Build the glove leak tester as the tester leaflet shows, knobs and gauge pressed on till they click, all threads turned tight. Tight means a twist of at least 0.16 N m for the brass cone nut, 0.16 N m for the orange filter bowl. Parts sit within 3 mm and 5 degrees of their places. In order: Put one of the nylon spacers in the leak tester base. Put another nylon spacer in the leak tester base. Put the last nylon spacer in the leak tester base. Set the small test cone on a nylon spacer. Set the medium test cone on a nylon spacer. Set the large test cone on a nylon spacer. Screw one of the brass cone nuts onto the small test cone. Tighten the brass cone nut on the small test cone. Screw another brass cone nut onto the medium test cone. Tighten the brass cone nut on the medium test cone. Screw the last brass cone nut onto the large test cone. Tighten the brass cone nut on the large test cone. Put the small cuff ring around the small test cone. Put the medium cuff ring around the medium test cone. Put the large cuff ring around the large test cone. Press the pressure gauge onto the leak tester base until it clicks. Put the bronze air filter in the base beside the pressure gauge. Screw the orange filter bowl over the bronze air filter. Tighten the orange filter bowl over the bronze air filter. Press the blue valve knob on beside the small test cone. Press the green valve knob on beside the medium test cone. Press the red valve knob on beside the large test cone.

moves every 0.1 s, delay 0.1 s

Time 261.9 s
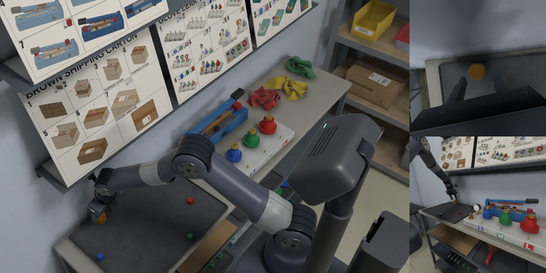C545 R412803455470594516549500587054e496698428

R497514503
R497510502
R499505501
hold
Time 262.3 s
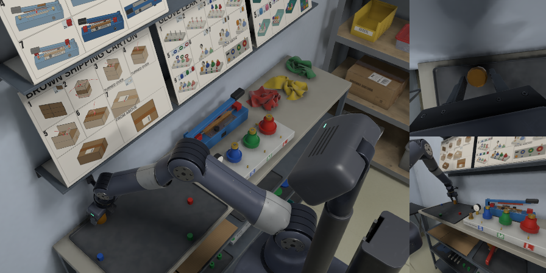C545 R410809456470594516549500587054e493703429

hold
R502498500500500500475
hold
R501499500
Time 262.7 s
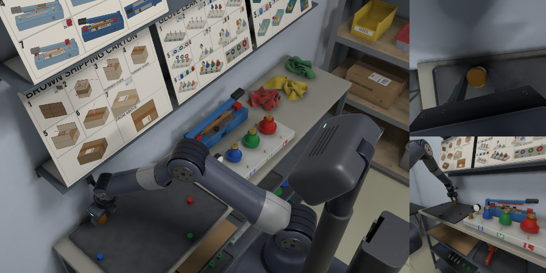C545 R410809456471594516549500587047e493704429

hold
hold
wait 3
R505495502500499501500
R511490503500497501500
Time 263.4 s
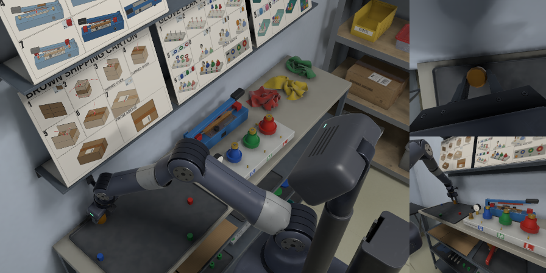C545 R410809456470594516549500587040e493704429

R525488507500493500500
R538490512500489500500
R546490514500487500500
R549490514500486500500
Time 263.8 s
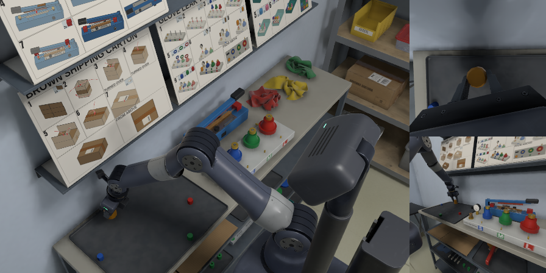C545 R419805459468594513540500592040e499696431

R549491514500486500500
R549490515500486499500
R550490515500485499500
R549491514500485500500
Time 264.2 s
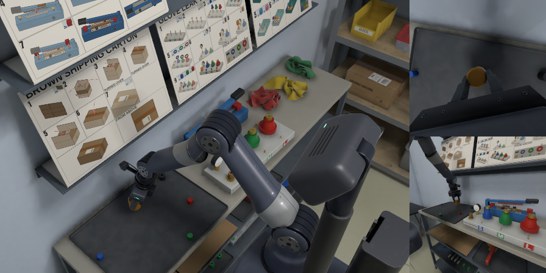C545 R443801467466594506517500599040e512685436

R549491514500486500500
R548490514500486499500
R549491514500485499500
R549491514500485500500
